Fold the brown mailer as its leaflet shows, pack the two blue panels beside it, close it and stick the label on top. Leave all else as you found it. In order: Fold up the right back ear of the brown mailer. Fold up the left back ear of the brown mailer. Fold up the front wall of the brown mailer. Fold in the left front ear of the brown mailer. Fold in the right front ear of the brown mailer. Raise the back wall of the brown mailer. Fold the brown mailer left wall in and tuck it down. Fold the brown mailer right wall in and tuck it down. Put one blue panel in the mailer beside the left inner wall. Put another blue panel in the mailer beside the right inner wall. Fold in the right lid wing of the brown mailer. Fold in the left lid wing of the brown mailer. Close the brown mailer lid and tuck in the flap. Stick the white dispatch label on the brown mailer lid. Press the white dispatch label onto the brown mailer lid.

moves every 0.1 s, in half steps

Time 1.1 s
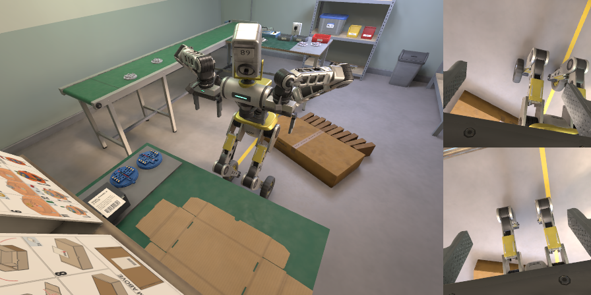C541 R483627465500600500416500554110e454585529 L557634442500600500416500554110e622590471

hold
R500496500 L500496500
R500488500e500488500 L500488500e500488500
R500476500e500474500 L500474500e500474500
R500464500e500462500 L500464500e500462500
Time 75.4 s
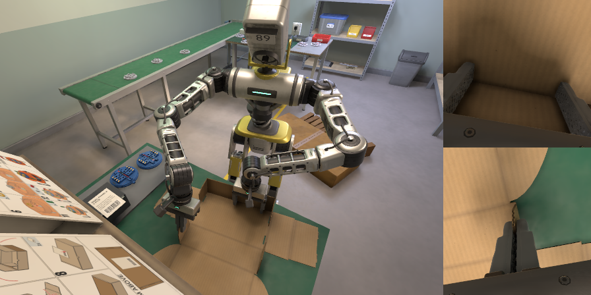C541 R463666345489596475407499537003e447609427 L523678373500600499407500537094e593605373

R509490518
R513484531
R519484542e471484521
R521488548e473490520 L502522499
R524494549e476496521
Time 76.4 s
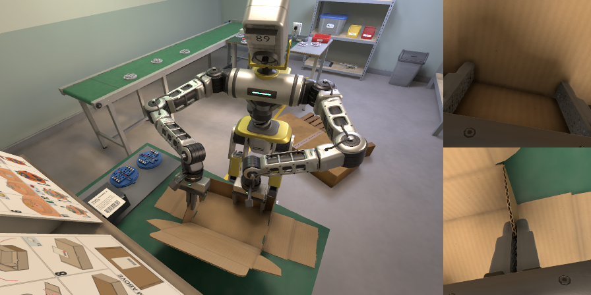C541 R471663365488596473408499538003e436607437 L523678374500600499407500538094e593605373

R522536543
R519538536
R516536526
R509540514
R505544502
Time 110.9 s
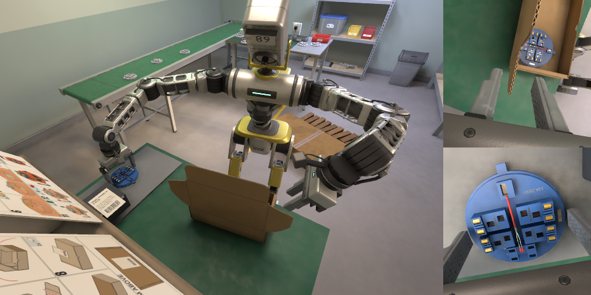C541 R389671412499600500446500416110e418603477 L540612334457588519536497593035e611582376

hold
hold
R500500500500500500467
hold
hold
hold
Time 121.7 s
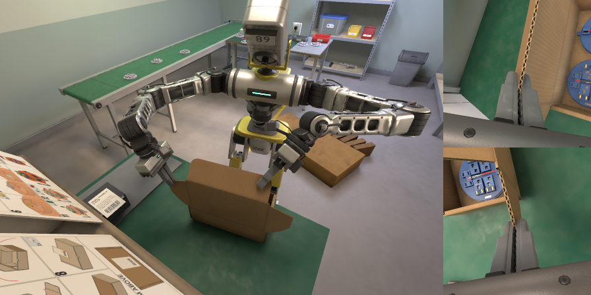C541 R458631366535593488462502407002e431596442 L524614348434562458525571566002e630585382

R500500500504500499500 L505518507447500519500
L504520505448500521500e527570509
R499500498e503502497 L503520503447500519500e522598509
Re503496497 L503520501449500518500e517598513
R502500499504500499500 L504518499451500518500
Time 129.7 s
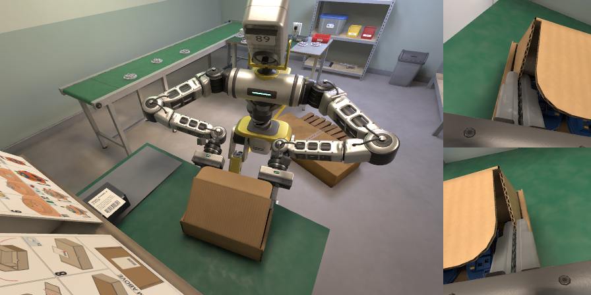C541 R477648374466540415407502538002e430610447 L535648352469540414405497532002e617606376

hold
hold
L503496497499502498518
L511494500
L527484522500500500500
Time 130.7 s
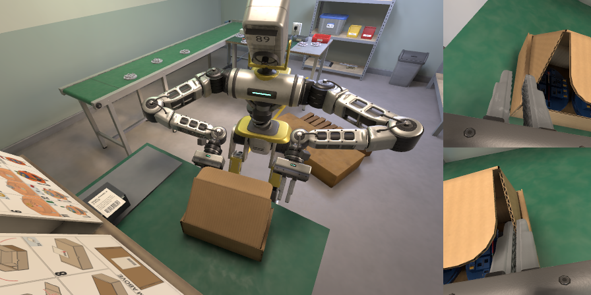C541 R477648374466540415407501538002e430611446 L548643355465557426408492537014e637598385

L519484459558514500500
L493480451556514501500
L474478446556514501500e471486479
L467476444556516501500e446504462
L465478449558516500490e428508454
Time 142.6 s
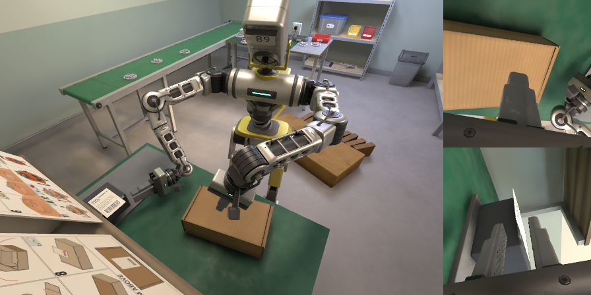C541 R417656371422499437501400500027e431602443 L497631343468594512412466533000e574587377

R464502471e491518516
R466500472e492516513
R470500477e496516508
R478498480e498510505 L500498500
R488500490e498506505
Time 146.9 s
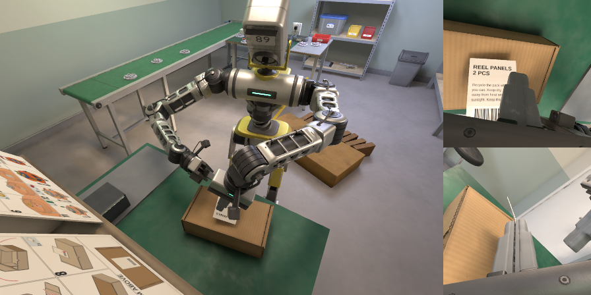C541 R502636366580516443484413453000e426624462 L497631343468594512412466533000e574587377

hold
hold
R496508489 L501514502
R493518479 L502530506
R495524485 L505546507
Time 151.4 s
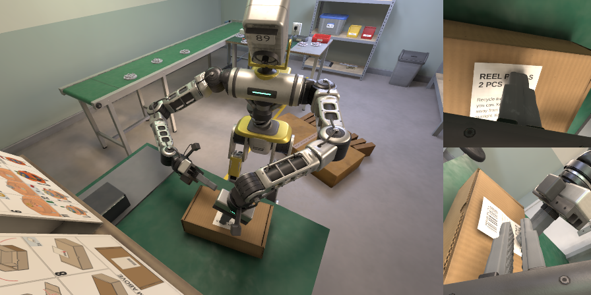C541 R493642369580516442484413453010e426627469 L498657347467594511412465533000e580599375

R484494510500500500503 L503500501
R467486520500500500505 L506486511
R452476532 L516482539
R444470539500500500512e491488527 L522486562e552478492
R438470541e482470551 L517502547
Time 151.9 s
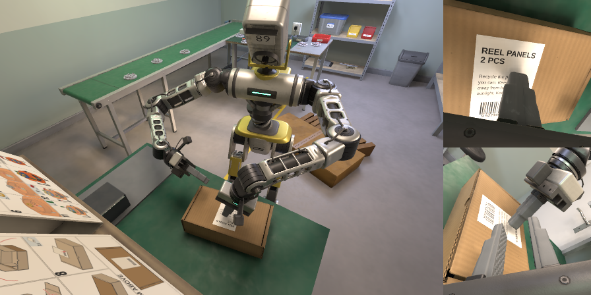C541 R483638376580516442484413453027e423624477 L501655354468594511412466533000e586597373

R438470541500500500513 L506516517
R440466541 L501524502
R442470540500500500512 L502524499
R440468539 L500518500
R439470537500500500508 L500516500
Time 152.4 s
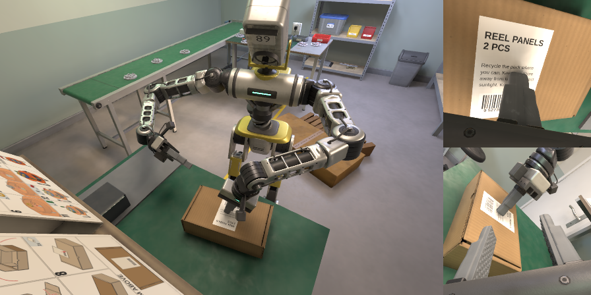C541 R467629387580516442484413453052e419614491 L502657357467594511412465533000e588597373

R448474532 L501502502
R462480524 L503488509
R479488514 L513484536
L522486556
L518504543
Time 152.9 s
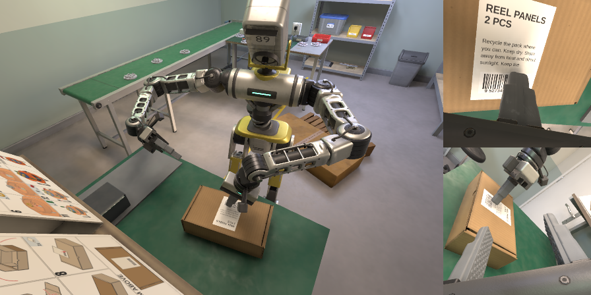C541 R459624393580516442484413453060e419609496 L504655364468594511412466533000e592595373

L505518515
L498524501
L497522499500500500500e498504501
hold
hold
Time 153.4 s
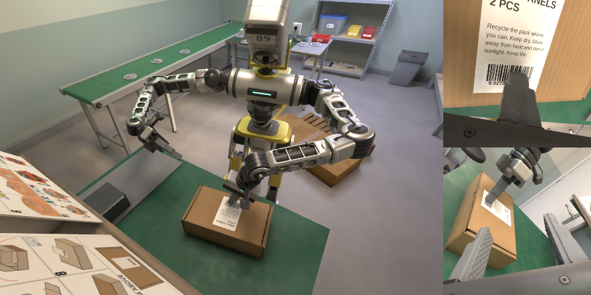C541 R459624393580516442484413453060e419609496 L505657365467594511412465533000e593596373

hold
hold
L498500501
L500478500499500498510
L508452497500500500500
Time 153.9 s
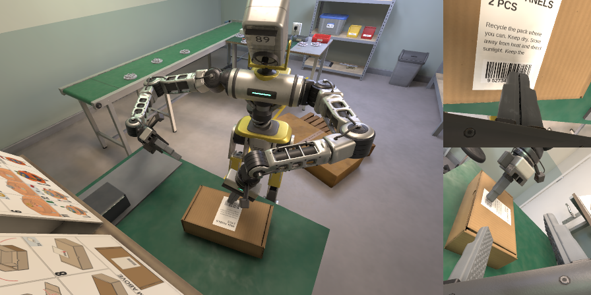C541 R458625392580516442484413453060e419609496 L505654365468594511412466533010e593595373

L523436494501500502524
L562446484500500500500
L603460473500500500514e593478509
L623470470
L626472472500500500514
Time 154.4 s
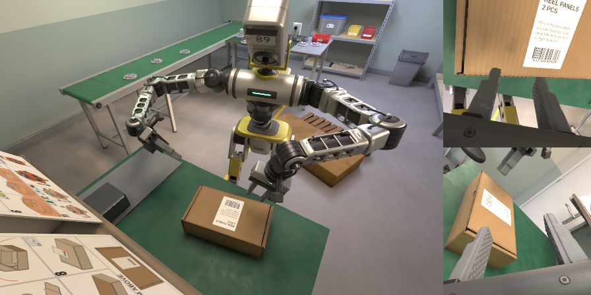C541 R459625392580516442484413453060e419609496 L528642360467594511412465533051e612589375

L625474470
L623476470500500500508e592498537
L606480475e572498534
L581484482e547498525
L543490489
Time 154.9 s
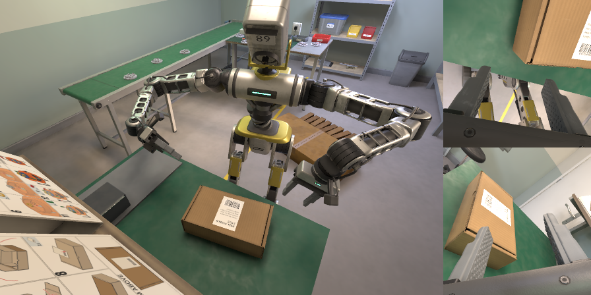C541 R459625393580516442484413453060e419609496 L555636353467594511412465533060e634589384

L515498495501500497500
hold
hold
hold
hold
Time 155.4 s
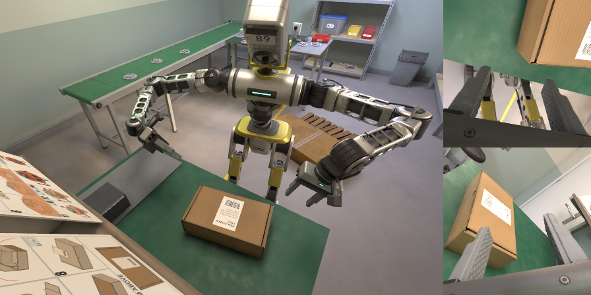C541 R459625392580516442484413453060e419609496 L556636353468594511412466533060e635589384

hold
hold
hold
hold
hold
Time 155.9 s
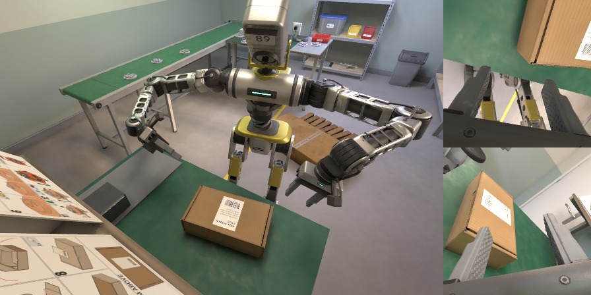C541 R459625392580516442484413453060e419609496 L556636353468594511412466533060e635589384

done
